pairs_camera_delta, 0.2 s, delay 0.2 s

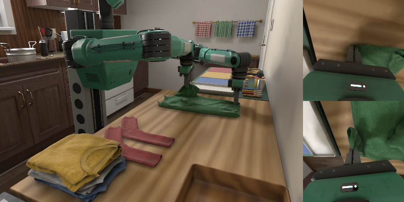R 198 -91 1150, 12 84 53, -42 52 -74, 3. L 420 6 1040, 2 94 33, -42 31 -85, 3. Base. Camera 352, -1 -95 -32

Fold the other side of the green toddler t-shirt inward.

R: position x=-7 y=-7 z=-16 rotation rx=+2.4 ry=-0.2 rz=-0.9 grip=-1 | L: position x=-3 y=-9 z=-7 rotation rx=+1.9 ry=+0.2 rz=-0.7 grip=-1 | base forward=+0 left=+0 turn_left=+0.0
